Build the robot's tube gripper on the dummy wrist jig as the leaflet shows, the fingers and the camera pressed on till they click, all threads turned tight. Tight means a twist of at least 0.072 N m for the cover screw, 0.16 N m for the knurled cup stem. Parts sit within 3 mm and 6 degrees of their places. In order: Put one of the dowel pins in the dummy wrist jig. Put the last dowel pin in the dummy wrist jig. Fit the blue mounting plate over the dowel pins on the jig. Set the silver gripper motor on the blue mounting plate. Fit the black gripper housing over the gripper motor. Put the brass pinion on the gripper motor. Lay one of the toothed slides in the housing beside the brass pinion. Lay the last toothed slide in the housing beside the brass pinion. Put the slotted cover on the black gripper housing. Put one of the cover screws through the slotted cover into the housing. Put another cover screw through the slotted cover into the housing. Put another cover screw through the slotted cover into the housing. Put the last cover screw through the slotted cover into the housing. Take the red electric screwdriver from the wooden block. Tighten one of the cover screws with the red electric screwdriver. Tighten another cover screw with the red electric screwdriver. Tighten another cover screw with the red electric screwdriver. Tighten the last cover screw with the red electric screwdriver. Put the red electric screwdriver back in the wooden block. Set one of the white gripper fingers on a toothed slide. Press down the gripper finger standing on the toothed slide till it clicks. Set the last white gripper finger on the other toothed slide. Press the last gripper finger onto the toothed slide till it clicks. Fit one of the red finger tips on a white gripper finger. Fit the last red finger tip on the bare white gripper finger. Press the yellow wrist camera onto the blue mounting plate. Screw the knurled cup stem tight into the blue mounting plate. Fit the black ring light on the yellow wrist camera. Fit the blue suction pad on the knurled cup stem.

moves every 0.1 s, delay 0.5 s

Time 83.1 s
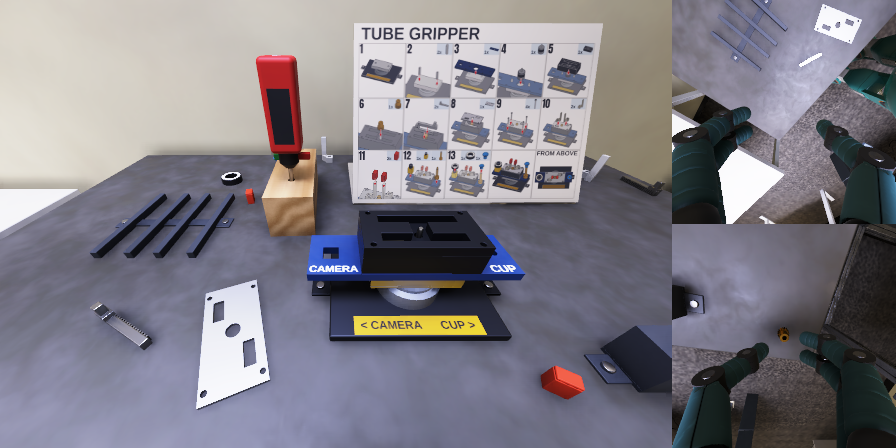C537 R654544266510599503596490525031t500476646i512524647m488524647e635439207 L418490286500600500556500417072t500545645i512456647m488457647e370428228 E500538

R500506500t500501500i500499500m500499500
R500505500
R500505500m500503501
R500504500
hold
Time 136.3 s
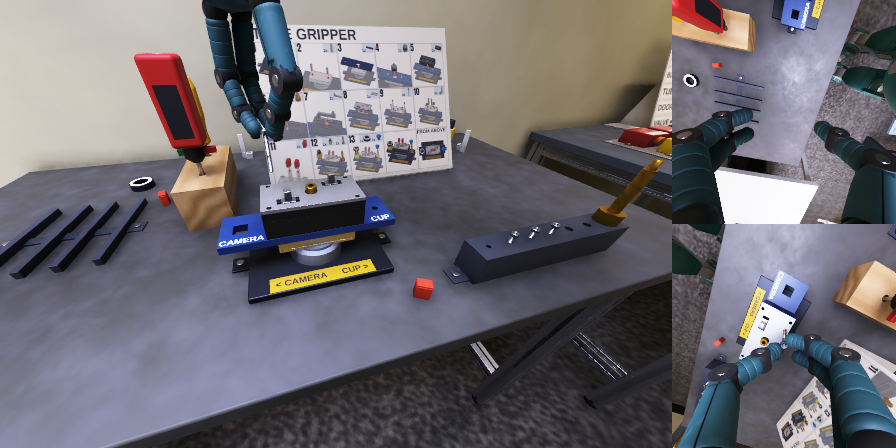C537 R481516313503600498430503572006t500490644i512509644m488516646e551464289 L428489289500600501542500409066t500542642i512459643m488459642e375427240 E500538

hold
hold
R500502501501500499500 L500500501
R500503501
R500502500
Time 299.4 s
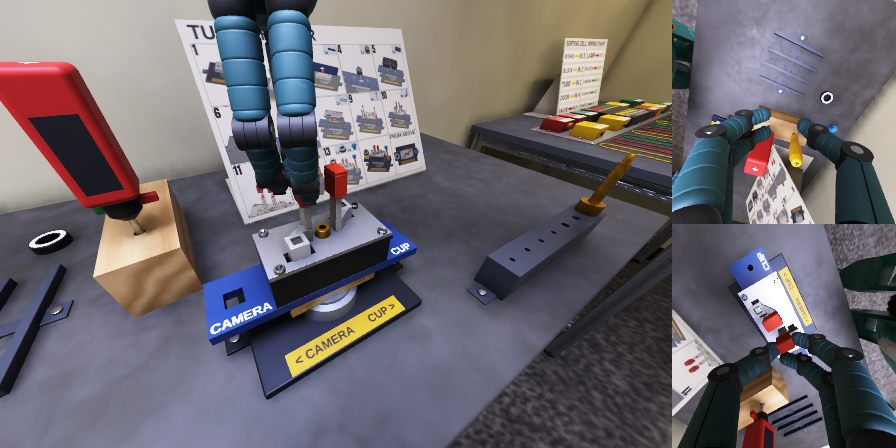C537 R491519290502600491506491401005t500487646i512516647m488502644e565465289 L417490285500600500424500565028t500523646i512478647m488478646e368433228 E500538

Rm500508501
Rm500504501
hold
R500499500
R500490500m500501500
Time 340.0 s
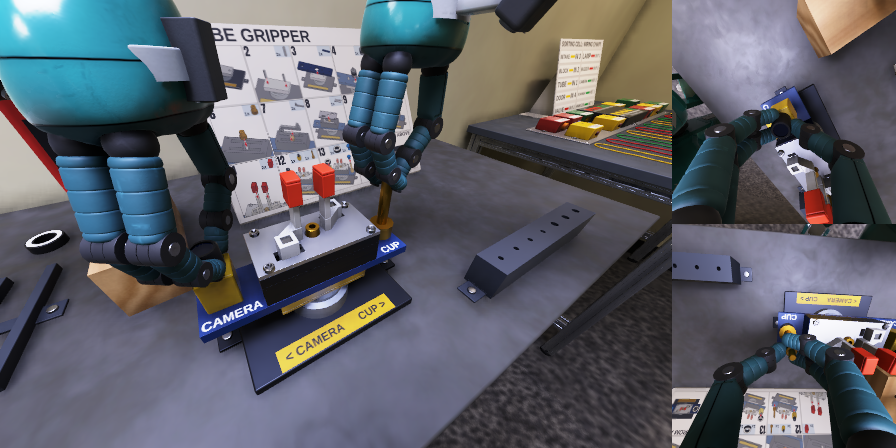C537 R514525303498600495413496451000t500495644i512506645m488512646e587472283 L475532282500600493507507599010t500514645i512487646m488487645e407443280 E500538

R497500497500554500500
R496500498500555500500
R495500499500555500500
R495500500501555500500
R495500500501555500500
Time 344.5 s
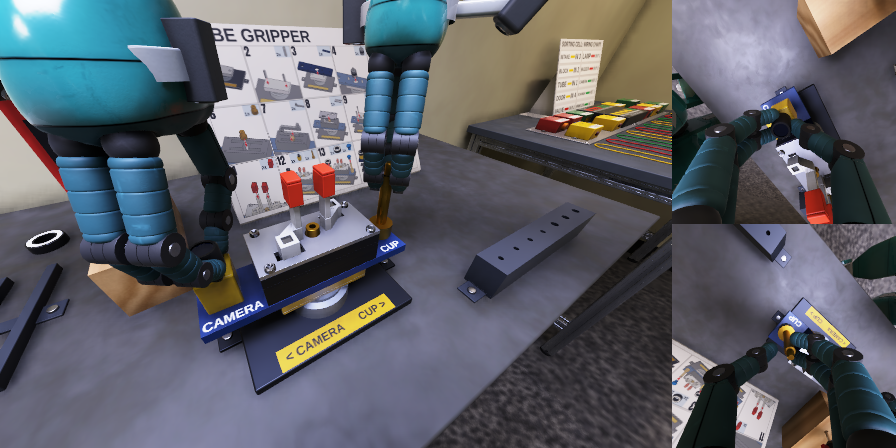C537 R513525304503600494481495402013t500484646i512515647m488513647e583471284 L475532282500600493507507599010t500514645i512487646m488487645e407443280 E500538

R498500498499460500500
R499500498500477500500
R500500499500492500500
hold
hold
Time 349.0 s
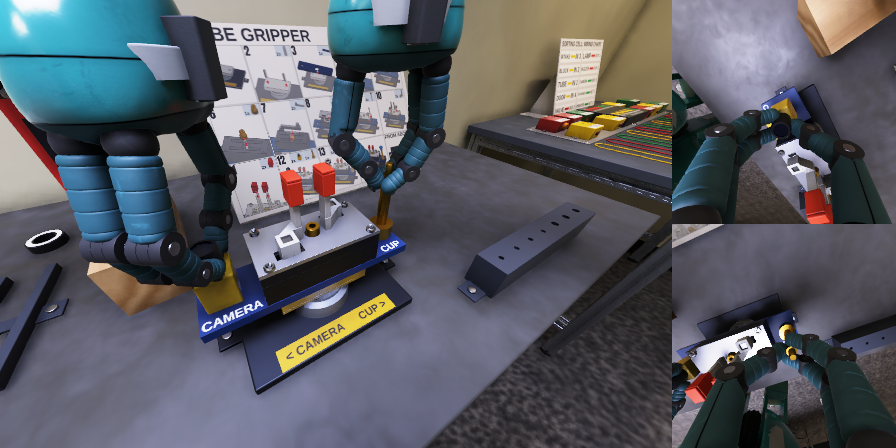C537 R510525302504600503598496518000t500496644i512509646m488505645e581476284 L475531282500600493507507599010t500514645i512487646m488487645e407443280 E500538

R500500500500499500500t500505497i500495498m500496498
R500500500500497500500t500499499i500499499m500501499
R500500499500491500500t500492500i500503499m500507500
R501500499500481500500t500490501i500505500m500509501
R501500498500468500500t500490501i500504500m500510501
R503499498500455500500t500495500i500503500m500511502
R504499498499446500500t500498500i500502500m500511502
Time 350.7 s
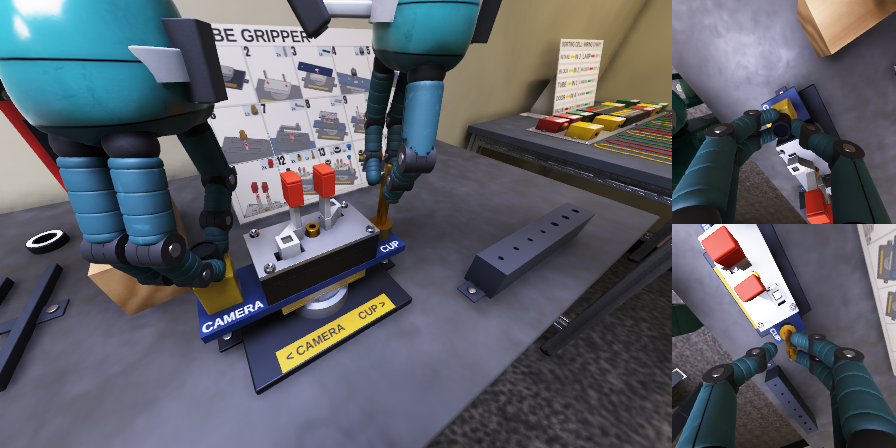C537 R513525301497600504485496599015t500484645i512515647m488517647e588473283 L475532282500600493507507599010t500514645i512487646m488487645e407443280 E500538

R500500504499443500500
R499500504499443500500e494495503
R499500503500444500500e494494503
R498500503500444500500m500499499
R497499503500444500500
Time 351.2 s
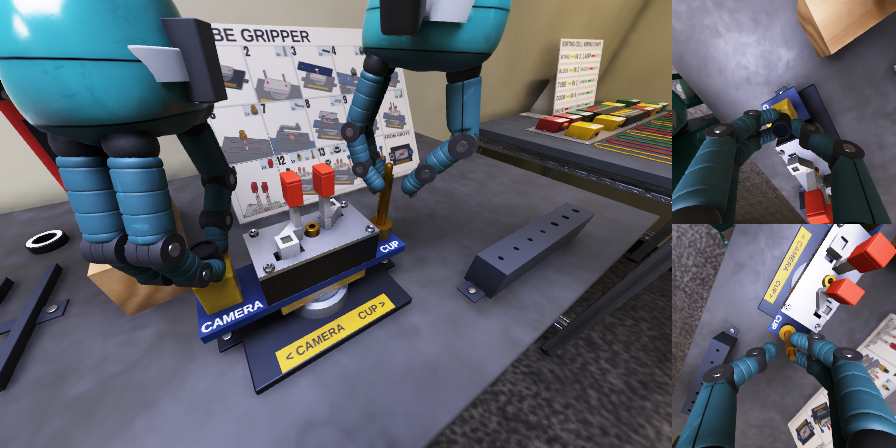C537 R514525302495600499406496534013t500484645i512514647m488515647e589473282 L475532282500600493507507599010t500514645i512487646m488487645e407443280 E500538

R497500502500444500500
R497500502499444500500
R496500501499443500500m500501501 Lm500522489
R496500500500443500500
R497500499500443500500e496494501
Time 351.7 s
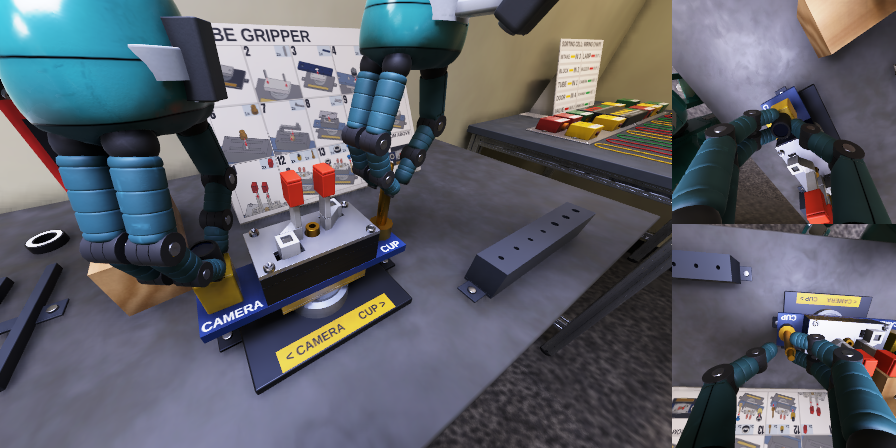C537 R514525304499600495426496433013t500484645i512514647m488514647e586471284 L475531282500600493507507599010t500514645i512487646m488487645e407443280 E500538

R497500498499443500500
R497500498499448501500
R497500498500455501500
R499500498500468500500
R500500499500485500500
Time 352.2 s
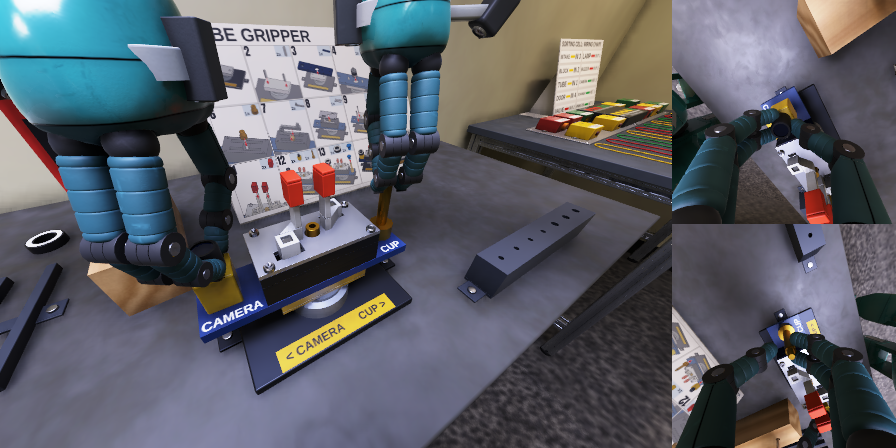C537 R512525304505600496524495403013t500484645i512514647m488514647e581471285 L475531282500600493507507599010t500514645i512487646m488487645e407443280 E500538

hold
hold
R499500500500502500500t500504500i500496500m500495500
R500500500500503500500t500505500i500495500m500494500
R500500501500503500500i500499500m500494500
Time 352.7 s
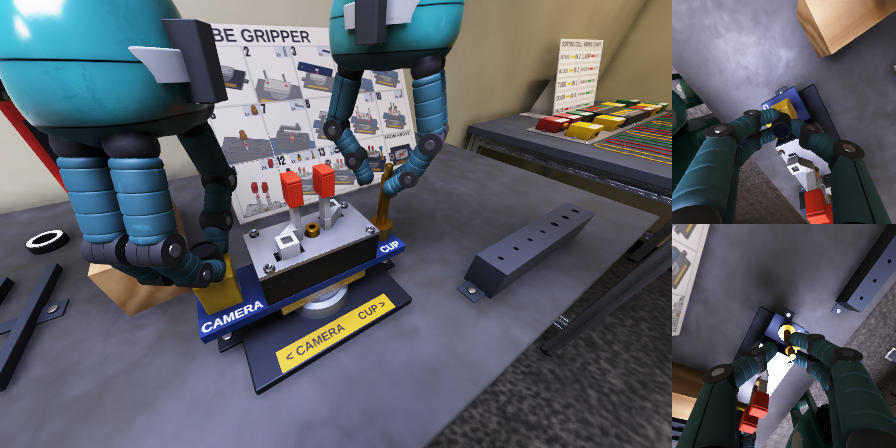C537 R511525303506600501590495457013t500484645i512514647m488515647e580469285 L475532282500600493507507599010t500514645i512487646m488487645e407443280 E500538

R500500501500503500500t500505500m500493499
R499500501500505500500t500505500m500493499
R499500501500509500500t500505500
R500500501500521500500t500500499i500498499m500497498
R502500502500534500500t500503498i500495498m500495497
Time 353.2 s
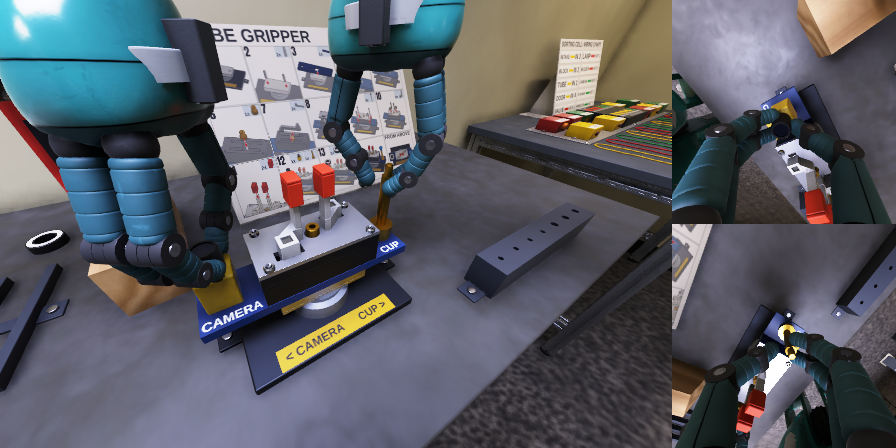C537 R511525303506600501591495458009t500487645i512513647m488512647e580469285 L475532282500600493507507599010t500514645i512487646m488487645e407443280 E500538

R503500503500544500500t500506497i500493498m500493497
R503500503501551500500t500507497m500493497e503499500
R504500502501554499500i500495498m500493497
R504500501500555499500t500507497i500494498m500493497
R505500500500555500500i500494497m500493497
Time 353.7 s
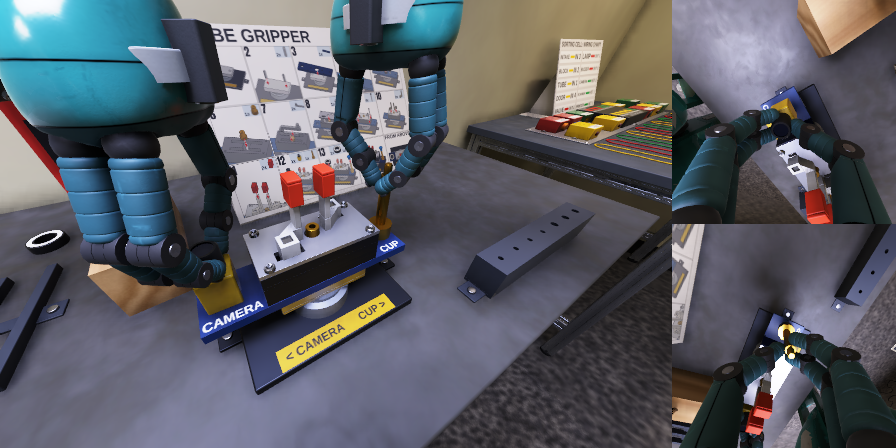C537 R511525304506600500581495442001t500492645i512513647m488508648e580470285 L475532282500600493507507599010t500514645i512487646m488487645e407443280 E500538

R505500499501555500500t500509496i500493497m500492497
R504500498501555500500
R504500497500555500500i500492497m500492497e509499497
R503500497500555500500t500509496
R502500496500555500500
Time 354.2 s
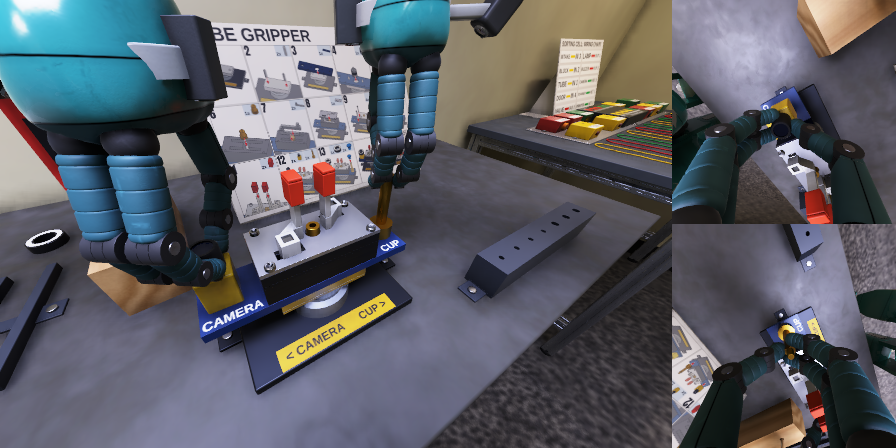C537 R512525305504600495499495400000t500493644i512510646m488506646e582470285 L475531282500600493507507599010t500514645i512487646m488487645e407443280 E500538

R501500496500554500500
R500500496500554500500
R499500496500555500500
R498500495500555500500t500508496
R497500496500555500500t500509496m500494497
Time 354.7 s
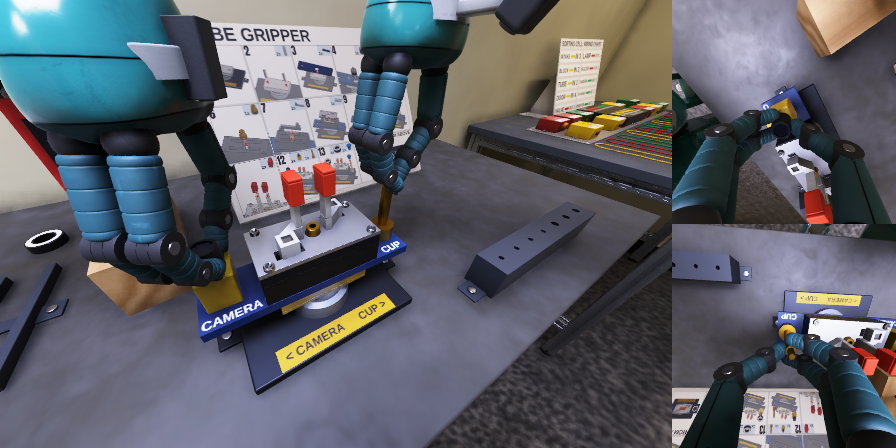C537 R514525303498600495413496451000t500495644i512509646m488503646e587471283 L475531282500600493507507599010t500514645i512487646m488487645e407443280 E500538

R496500496500555500500e498498501
R495500497500555500500e496498501
R495499498501555500500i500492497
R495500499501555500500
R495500500500555500500
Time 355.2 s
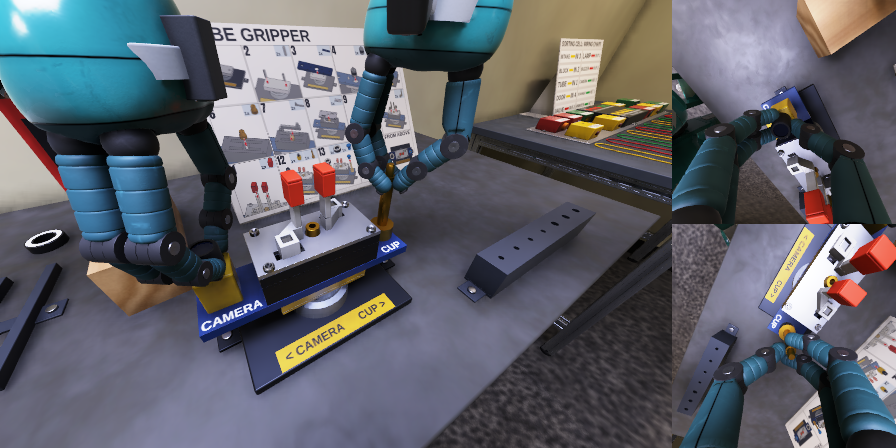C537 R514525302495600500414496550000t500494644i512509646m488503645e589473282 L475531282500600493507507599010t500514645i512487646m488487645e407443280 E500538

R495499501500555500500
R495500502500555500500
R496500503501555500500
R497499504501553499500e490500503
R498500504500548499500e492499503
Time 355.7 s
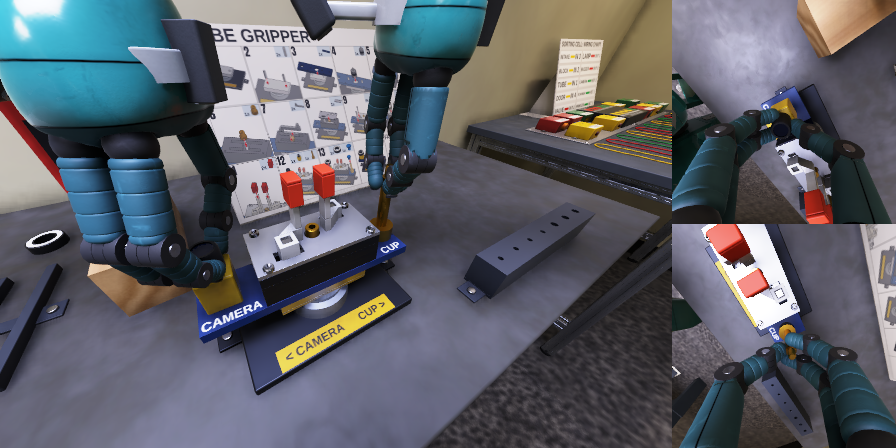C537 R513525300497600505501495600000t500495644i512509646m488503645e587474283 L475532282500600493507507599010t500514645i512487646m488487645e407443279 E500538

R499500503500539500500
R499499502501523500500t500505498i500495499m500496499
hold
Ri500495498
R500500500t500506497i500494497m500495498
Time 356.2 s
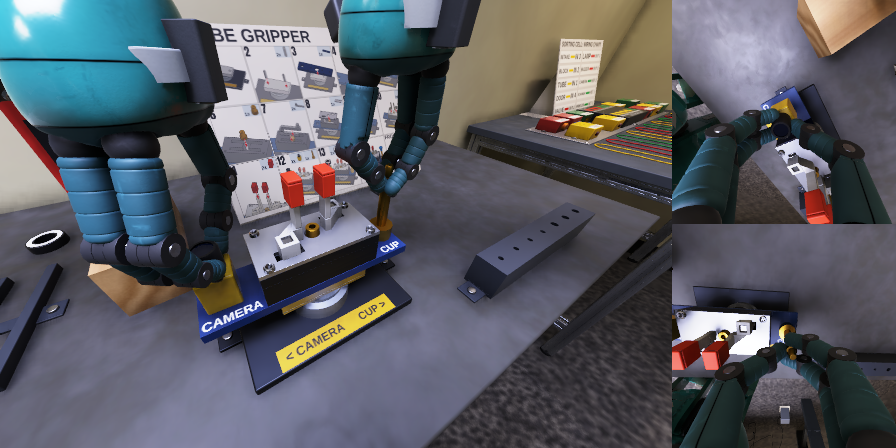C537 R511525302503600505586495550000t500495644i512508646m488502645e582476284 L475532282500600493507507599010t500514645i512487646m488487645e407443280 E500538

hold
R500500500500498500500t500502498i500497498m500499499
R500500500499495500500t500495500i500502500m500506500
R500500499499485500500t500490501i500505500m500511501
R501500498500474500500t500490501i500506500m500512501
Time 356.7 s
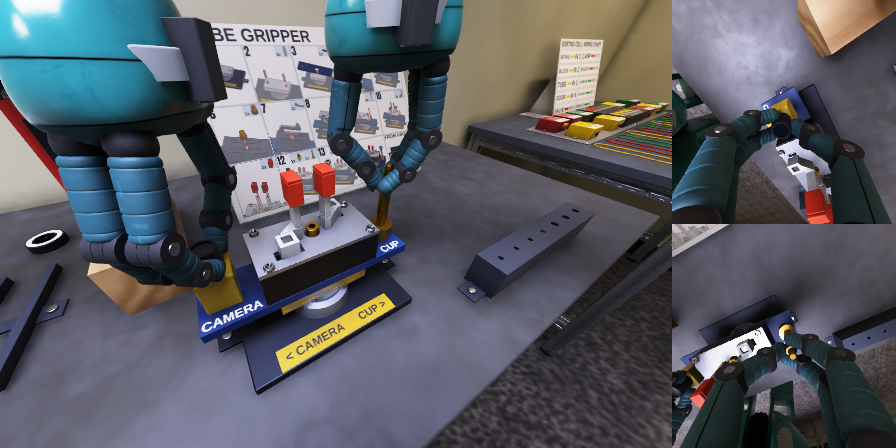C537 R510525302504600504599495515000t500495645i512508646m488503646e581476285 L475532282500600493507507599010t500514645i512487646m488487645e407443280 E500538

R502500498500461500500i500505500m500513502
R503500498500450500500t500498500m500513502
R504500498499445500500m500511502
R504500498499443500500m500509502
R504500499499443500500m500503501
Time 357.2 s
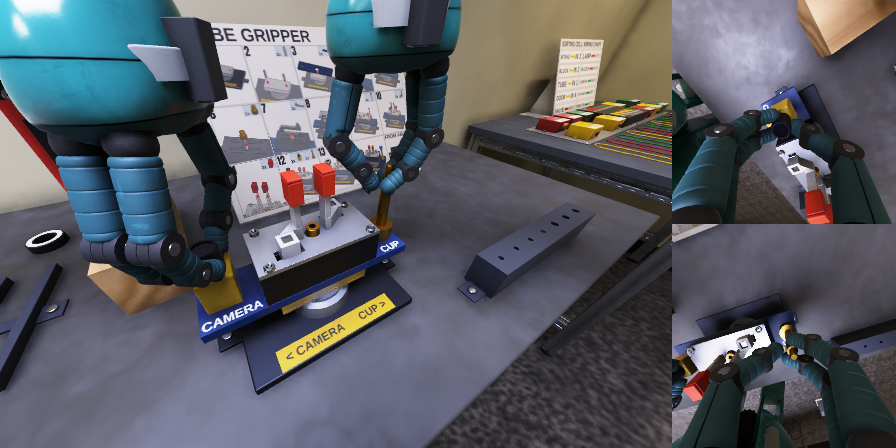C537 R510525302503600504595495531003t500489645i512512646m488505645e581476285 L475532282500600493507507599010t500514645i512487646m488487645e407443280 E500538

R504500499500444500500i500499500m500497500e509494497
R504500500500444500500i500498500m500495499
R504499501499443500500
R503501502499444500500m500497500
R502500503499444500500
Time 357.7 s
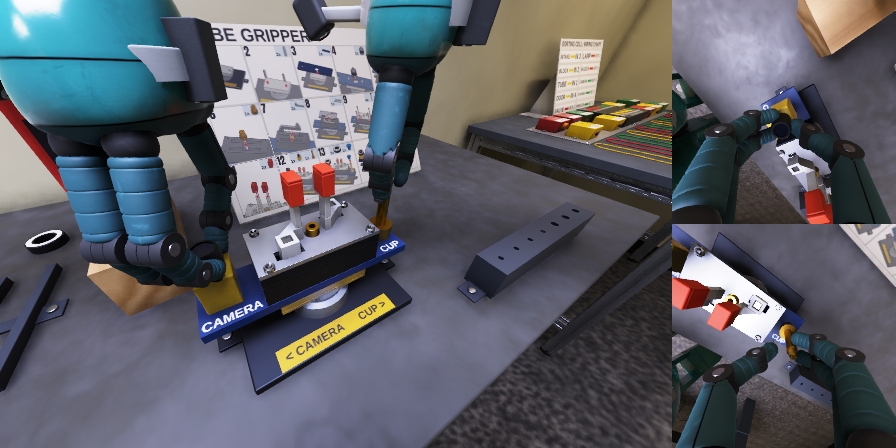C537 R512525301499600505527496596016t500485645i512516646m488519647e585475283 L475532282500600493507507599010t500514645i512487646m488487645e407443280 E500538

R502500503499443500500m500498500
R501500503499443500500
R500500503500443500500
R500500503500444500500
R500500503499444500500
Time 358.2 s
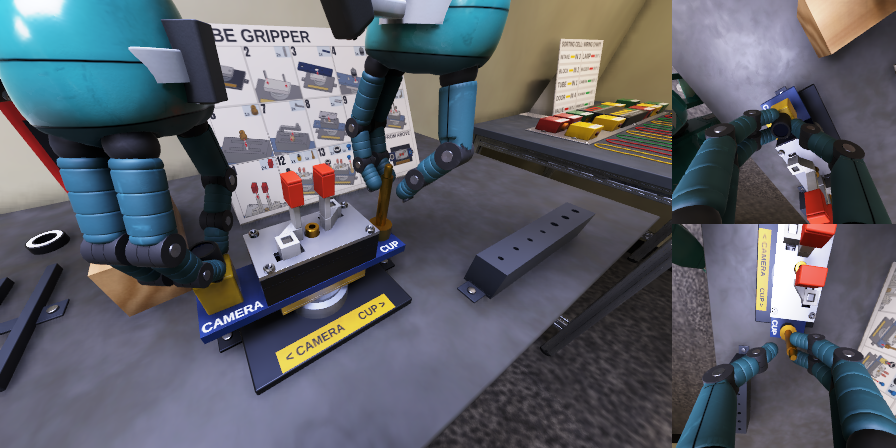C537 R514525301495600501428496570013t500485645i512514646m488515647e589473282 L475532282500600493507507599010t500514645i512487646m488487645e407443279 E500538

R498500503499444500500e493495503
R497500503500443500500
R497500503500443500500
R497500502499443500500
R496500502499444500500
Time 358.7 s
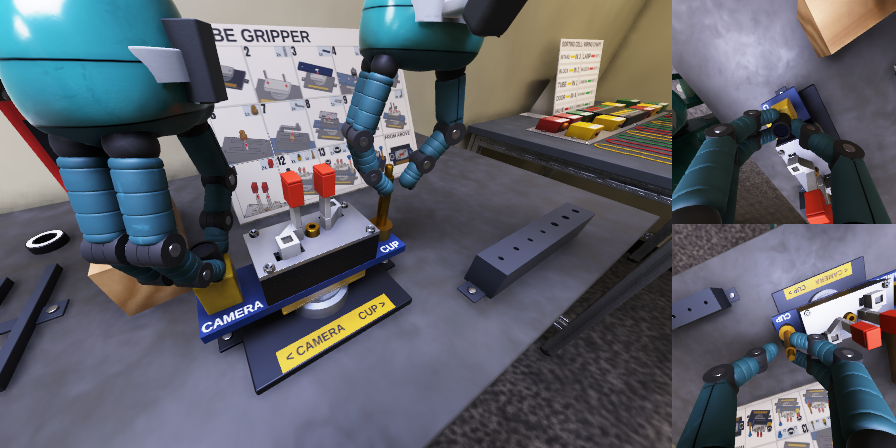C537 R514525303497600496405496470012t500485645i512514646m488514647e588472283 L475532282500600493507507599010t500514645i512487646m488487645e407443279 E500538

R496500501500444501500m500501500
R497500500500444501500
R496500498500443500500e496494502
R496500498500444500500
R497500498500451500500
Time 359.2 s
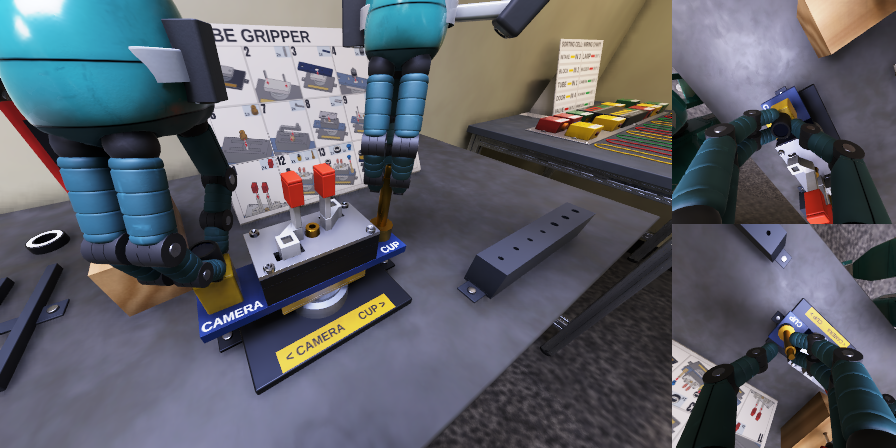C537 R513525304503600495482495402012t500485645i512514646m488514646e583471284 L475532282500600493507507599010t500514645i512487646m488487645e407443280 E500538

R498499498500460500500
R499499499500477500500
R500500500499492500500m500499500
hold
hold
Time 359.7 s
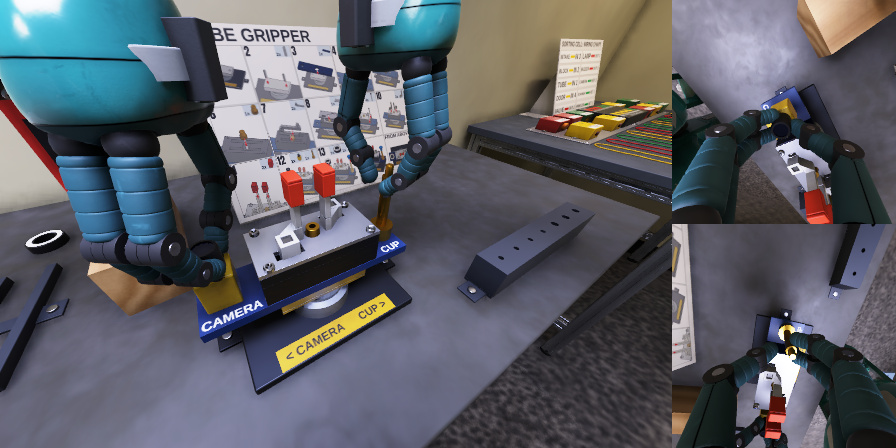C537 R511525304506600500576495436013t500485645i512514647m488515647e580469285 L475532282500600493507507599010t500514645i512487646m488487645e407443280 E500538

hold
R500500500500502500500t500504500i500495500
R500500500501503500500
R500500500500503500500t500504500i500495500m500501500
R500500500500503500500t500504500i500494499m500501500
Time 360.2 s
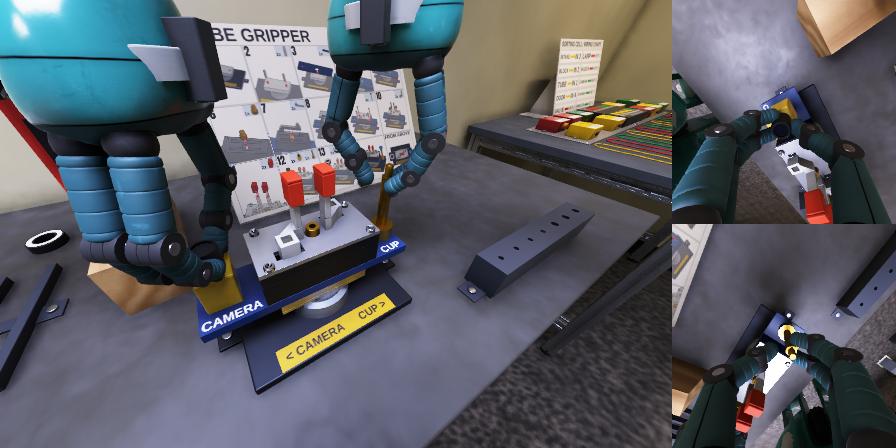C537 R511525303506600501592495461013t500485645i512515647m488514647e580469285 L475531282500600493507507599010t500514645i512487646m488487645e407443280 E500538

R499500501500505500500t500504500i500494499m500501500
R499500501500509500500t500504500i500494499m500499500
R500500501500521500500t500504500i500494499m500499500
R501500501500533500500t500502499i500496498m500496499
R502500502501544500500t500506497i500493497m500493498
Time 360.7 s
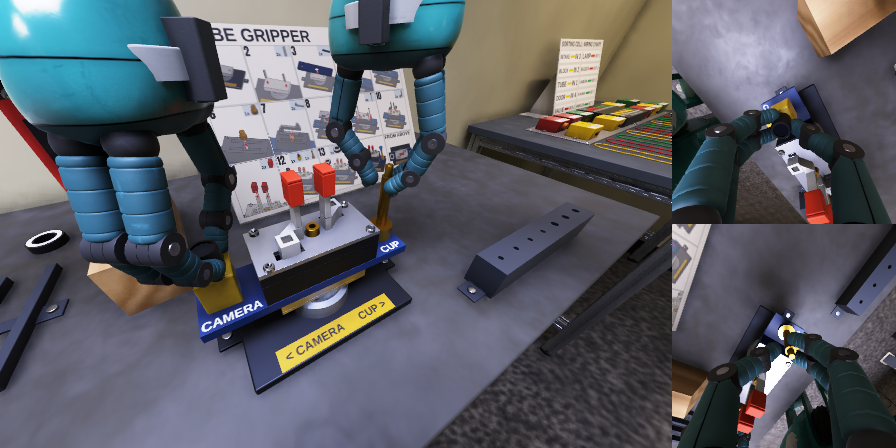C537 R511525303506600501590495457007t500489645i512511647m488514647e580469285 L475532282500600493507507599010t500514645i512487646m488487645e407443280 E500538

R503501502501552500500t500510495i500491496m500490497e504500499
R504500501500554500500m500491497
R504500501500555500500i500493497m500492497
R504500500501555500500i500494498m500493498
R504500499501555500500t500506497i500496498m500495498
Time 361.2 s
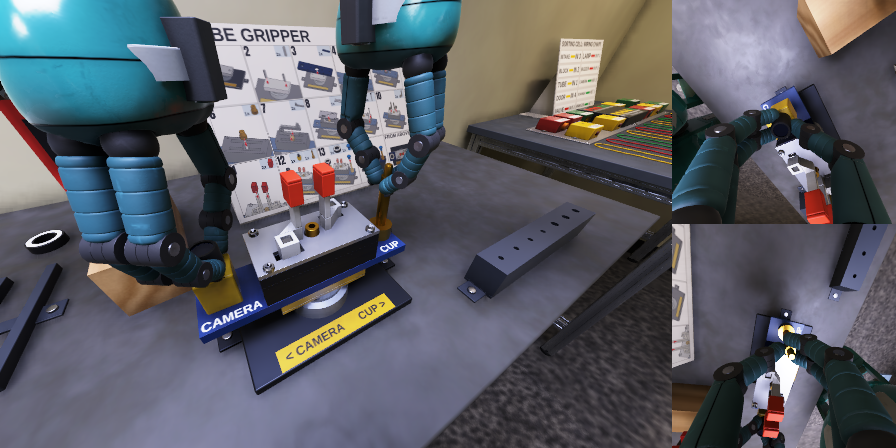C537 R511525304506600499566495425000t500493645i512507647m488514647e580469285 L475532282500600493507507599010t500514645i512487646m488487645e407443280 E500538

R504500498500555500500
R503500497500555499500e508500497
R503500497500555499500
R502500496500555500500t500507497i500495498m500494498
R501500496500555500500t500506497i500496498
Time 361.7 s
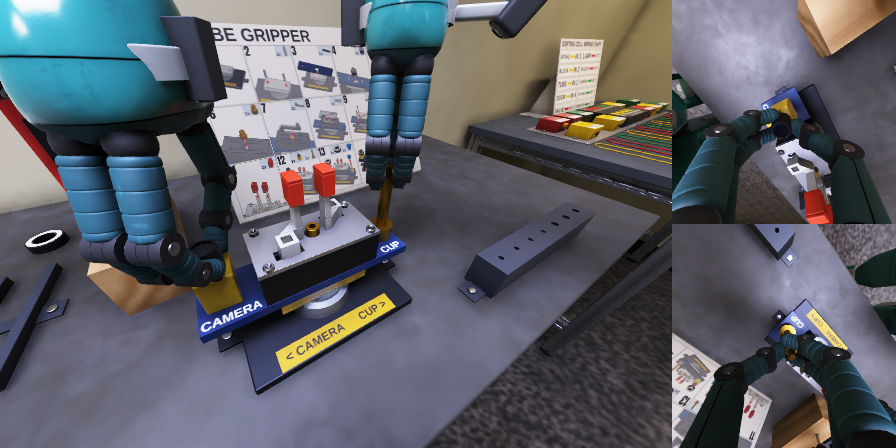C537 R513525304501600495469496405000t500495644i512504646m488511646e583471284 L475531282500600493507507599010t500514645i512487646m488487645e407443280 E500538

R500500496500555500500t500507497i500495498
R499500496500555500500t500509496i500494497m500493497e504499499
R498500496500555500500m500492497
R497500496500555500500
R497500497501555500500i500494497
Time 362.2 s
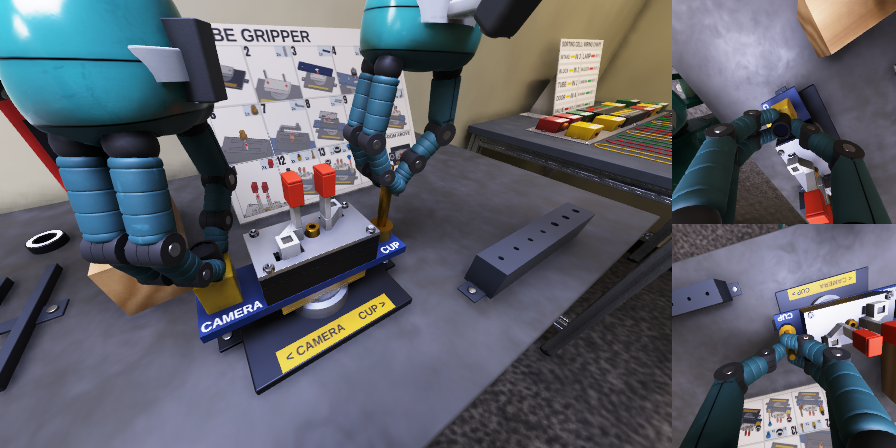C537 R514525303497600496402496480000t500495644i512504645m488511646e588472283 L475532282500600493507507599010t500514645i512487646m488487645e407443280 E500538

R496500498500554500500
R496499499500555500500
R495499500500555500500
R495500500501555500500
R496500501501555500500e492500502
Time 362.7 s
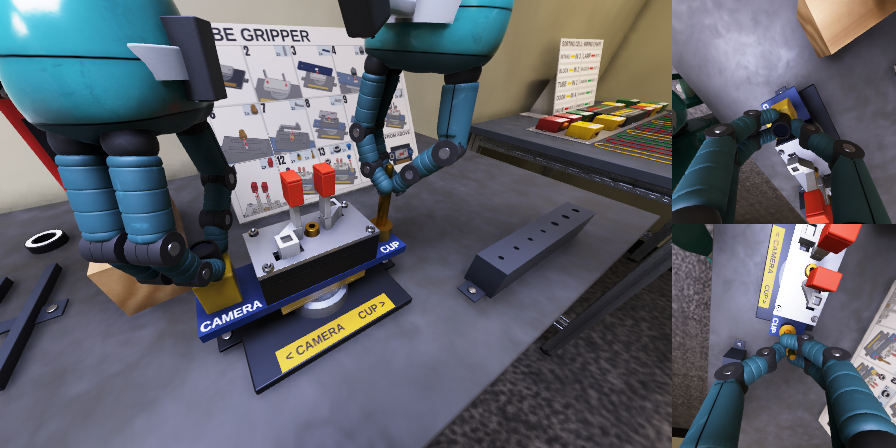C537 R514525301495600501434496575000t500495644i512503645m488511646e589473282 L475531282500600493507507599010t500514645i512487646m488487645e407443280 E500538

R496499502500555500500e491499503
R497499503501555500500t500507497i500495498m500493498
R497500503501554500500t500506497i500496498m500495498
R498500503501548500500t500507497i500495498m500494498
R499499503500539500500t500506497
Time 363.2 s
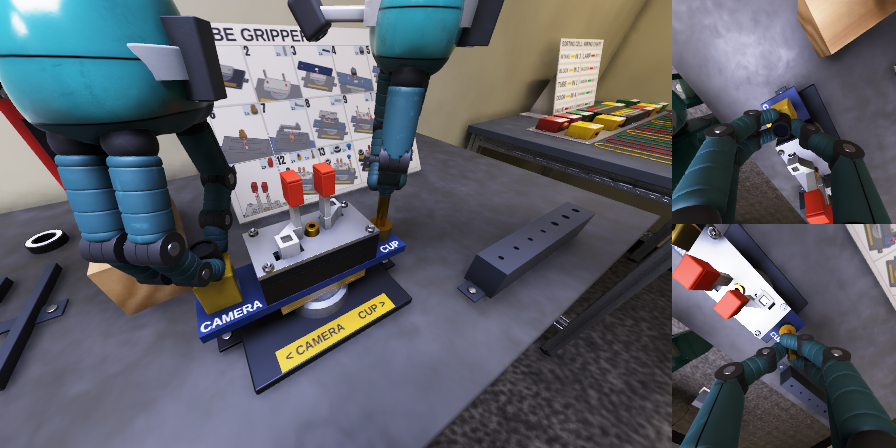C537 R512525301499600505531495595000t500496644i512504645m488511646e586475283 L475531282500600493507507599010t500514645i512487646m488487645e407443280 E500538

R500499502500523500500i500496499m500494498
hold
hold
R500500500
hold
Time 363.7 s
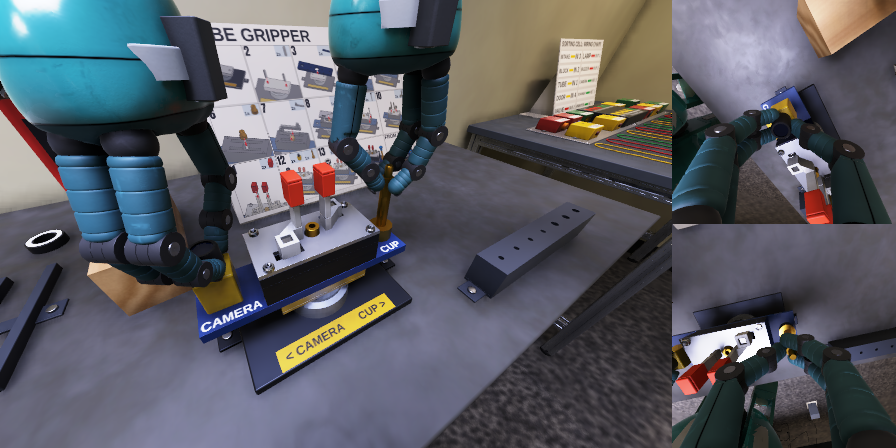C537 R510525302504600504596495528000t500495644i512504645m488511646e582476284 L475531282500600493507507599010t500514645i512487646m488487645e407443280 E500538

R500500500500498500500t500502498i500499498m500496498
R500500500500495500500t500495500i500506500m500500499
R500500499500486500500t500490501i500510501m500503500
R501499498500474500500t500490501i500511501
R502499498500460500500i500511502m500503501
R503500498500448500500i500510502e509493498
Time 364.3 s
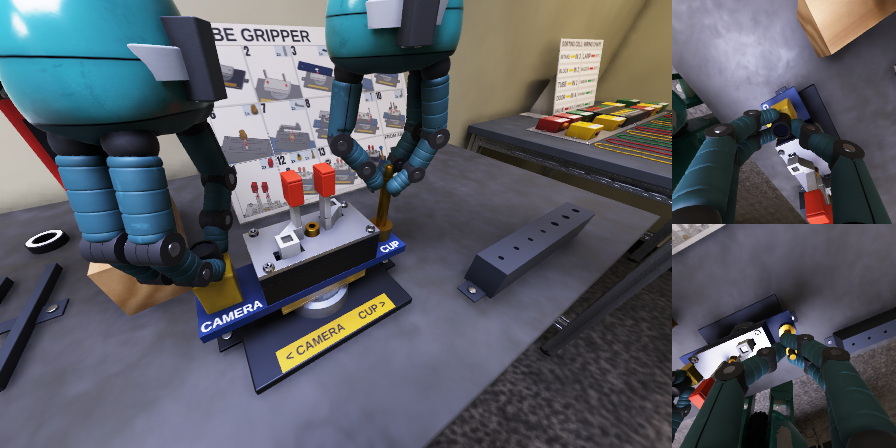C537 R510525302504600504599495516000t500495644i512504646m488511646e581476285 L475531282500600493507507599010t500514645i512487646m488487645e407443280 E500538

R505500498500444500500t500500501i500509502m500503501
R505500499499443500500
R505500500499443500500t500501500m500505501
R505500501500442500500
R504500501500442500500i500501500m500505501
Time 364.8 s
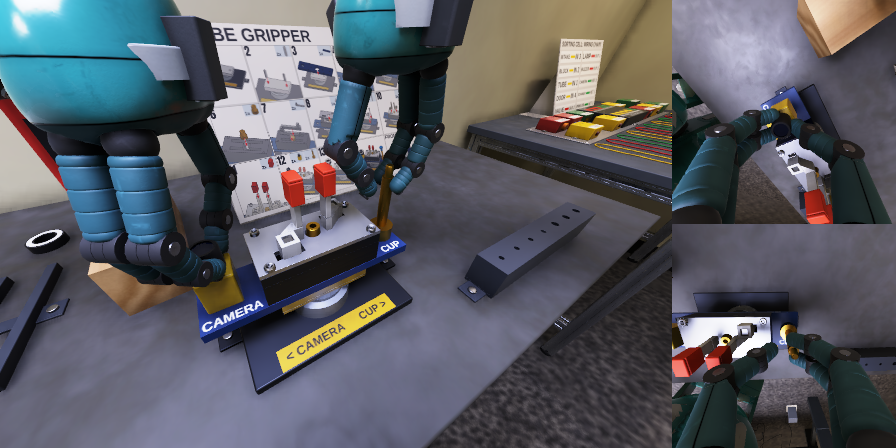C537 R510525301502600505579496561011t500484645i512511646m488513646e582476284 L475531282500600493507507599010t500514645i512487646m488487645e407443280 E500538

R503500501499443500500i500497500
R503500502499443500500i500496499
R503500503499443500500i500496499m500500501
R502500504499442500500m500499500e500495500
R501500504499442500500m500498500e498494501
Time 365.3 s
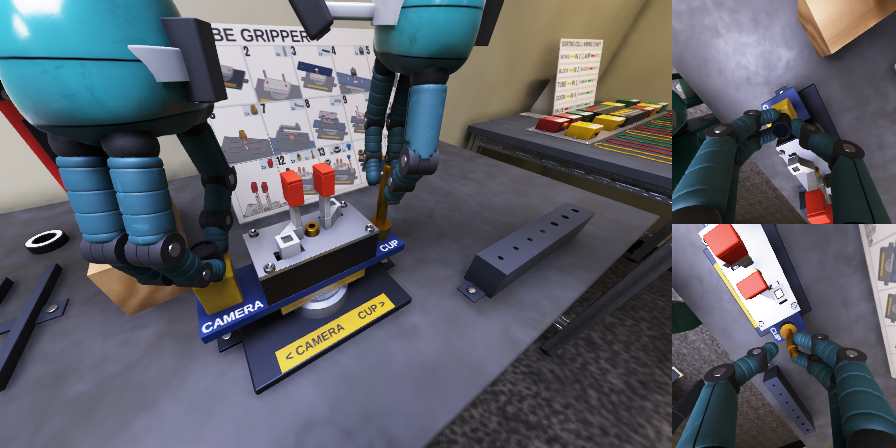C537 R513525301497600504482495598015t500485646i512519647m488515647e587474283 L475532282500600493507507599010t500514645i512487646m488487645e407443280 E500538

R500500504500443500500m500498499 Li500524487m500521490
R499501503500443500500m500497499
R499500504500442500500
R498499504499443500500
R497499503499443500500m500498500
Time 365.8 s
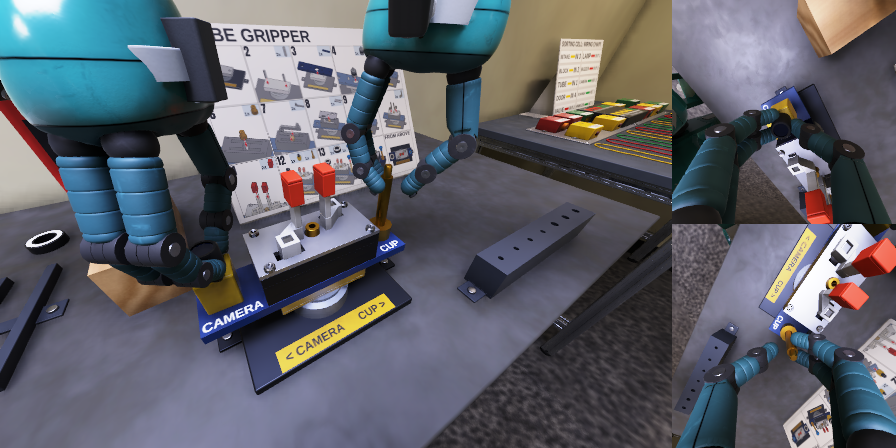C537 R514525302495600498404496529014t500485645i512515646m488517648e589473282 L475532282500600493507507599010t500514645i512487646m488487645e407443280 E500538

R497500502500442500500
R497500502500442500500m500499500
R496500501500443500500e492495503
R496500500500443500500e494494502
R496500499499444500500e495496502
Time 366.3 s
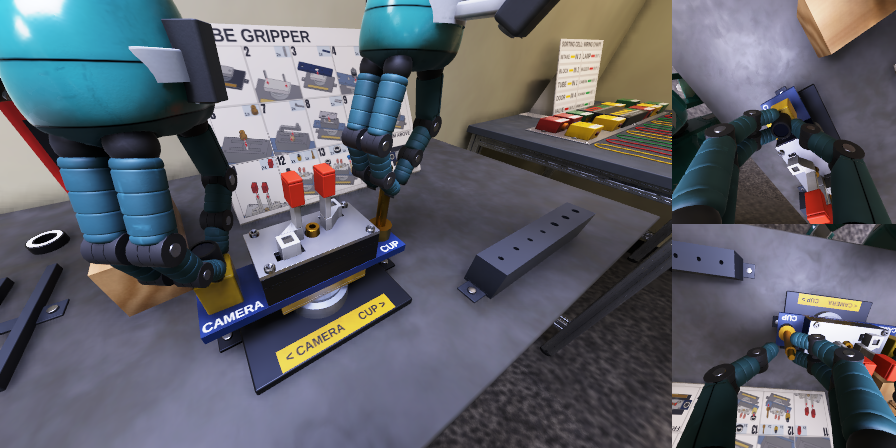C537 R514525304500600494430496429013t500485645i512515646m488515647e586472283 L475532282500600493507507599010t500514645i512487645m488487645e407443280 E500538

R497500498499450500500
R497501498500460500500
R498500499500477501500
R499500500500492500500
R500500500500499500500
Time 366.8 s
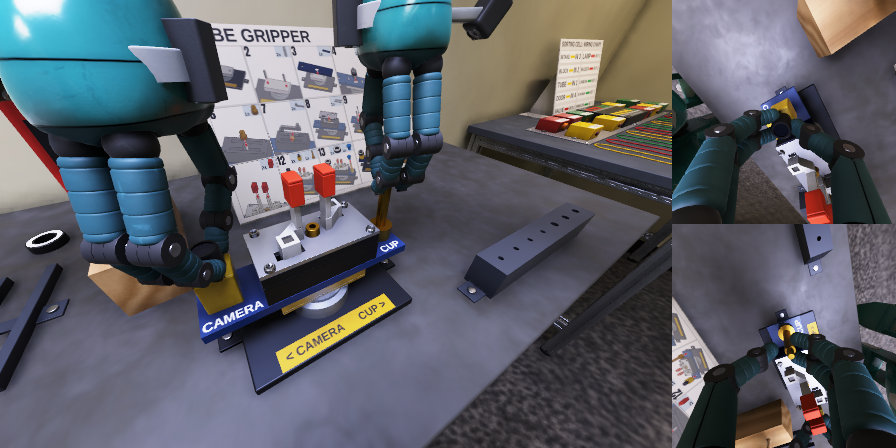C537 R512525305505600497532496405012t500485645i512515646m488514647e581470285 L475532282500600493507507599010t500514645i512487645m488487645e407443280 E500538

hold
Rt500495500i500503500m500505500
R501503500500500501500t500488500i500511500m500512500
R501507500500500502500
R502511499500500503500
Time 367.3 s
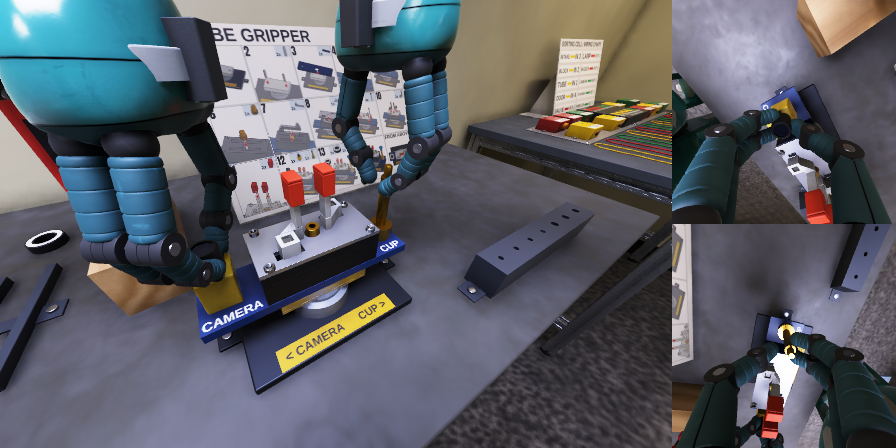C537 R511525304506600499573495432012t500485645i512515646m488514647e580469285 L475532282500600493507507599010t500514645i512487645m488487645e407443280 E500538

R503515498500500503500
R502516498500500503500
R502516499
R501516499500500501500
R500516500
R499514500
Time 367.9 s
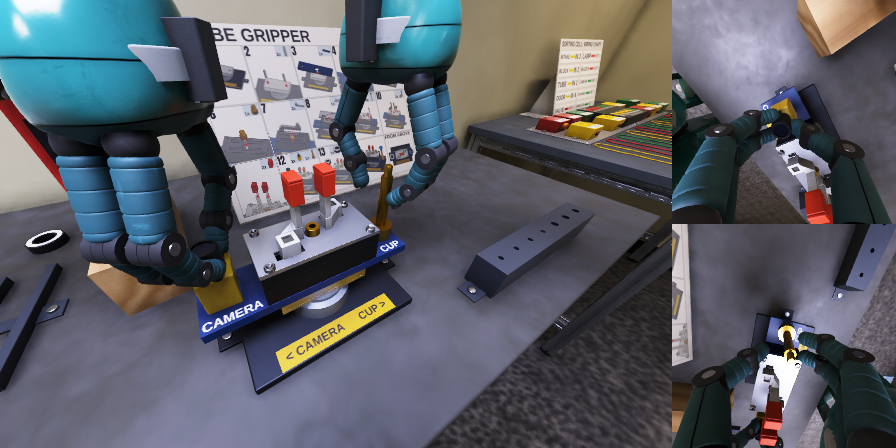C537 R511528304503600499573497432033t500474645i512525646m488524647e582471285 L475532282500600493507507599010t500514645i512487645m488487645e407443280 E500538

R500510500
R500505500
R500502500
hold
hold
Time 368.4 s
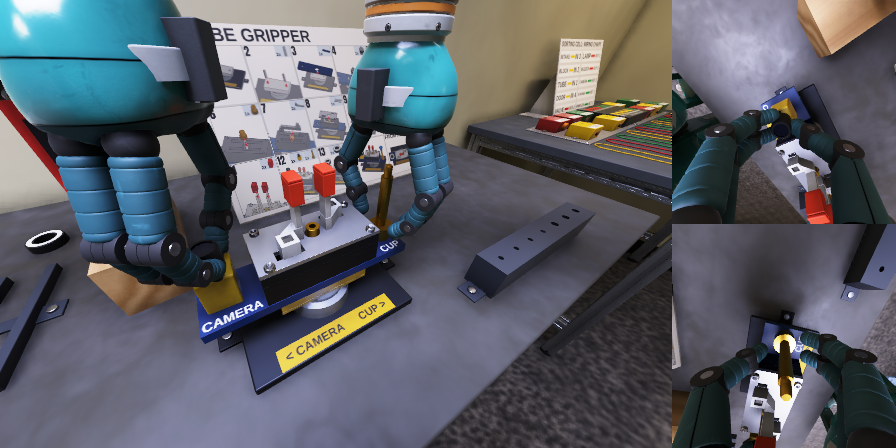C537 R512537303500600499573500432035t500473645i512526647m488526647e584477283 L475532282500600493507507599010t500514645i512487645m488487645e407443280 E500538

Rt500504500i500496500m500495500
Rt500510500i500490500
R500500500500501500500t500505500m500494500
Rt500505500i500495500m500494500
Rt500501500i500499500m500494500
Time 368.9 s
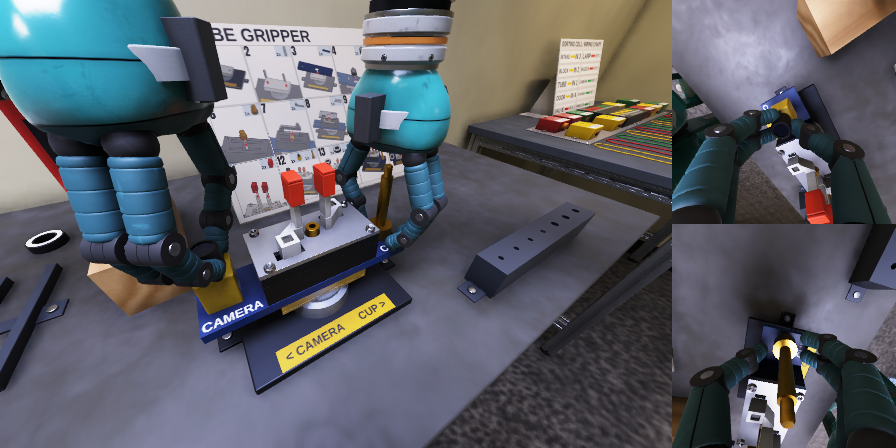C537 R512540303500600499573500432035t500473645i512526647m488526647e584478283 L475532282500600493507507599010t500514645i512487645m488487645e407443280 E500538

Rt500509497i500494498m500494498
R500500500500501500500t500515494i500489496m500491496
R500500500500503500500t500516493i500487495m500491495
R500499500500507500500t500517493i500486495m500490496
R500499501500511500500t500517493i500486495m500489496
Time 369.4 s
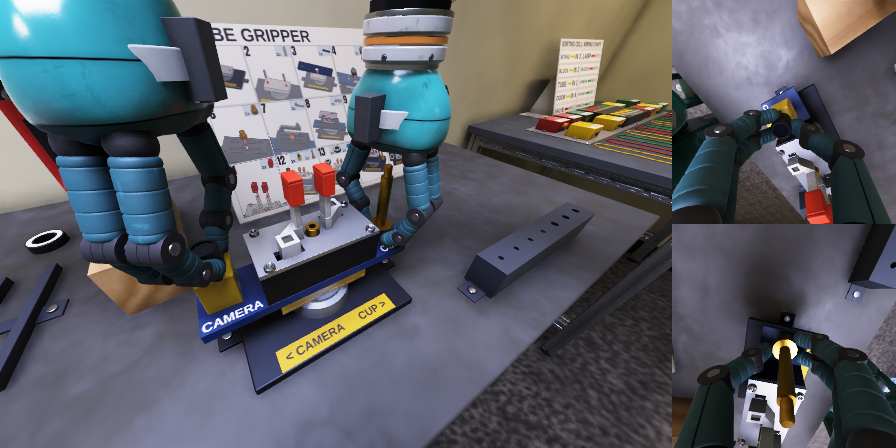C537 R512540303500600499573500431022t500480646i512518647m488519647e584478283 L475532282500600493507507599010t500514645i512487645m488487645e407443280 E500538

R500499501500517500500t500519492i500484494m500488495
R500499500501521500500m500487495
R500499500501523500500
R500499500500523500500
R500499500500521500500
